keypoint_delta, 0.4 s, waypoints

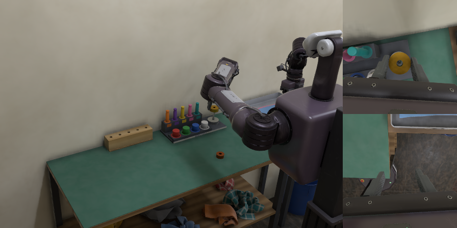R 573 857 1678, 0 100 -1, 79 1 61, 64. L 244 939 1775, -11 91 41, 96 0 27, 44. Base. Camera 1038, 2 49 87, 100 -4 0

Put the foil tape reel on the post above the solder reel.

R500500500 L500509499496499500505499504 B500500500
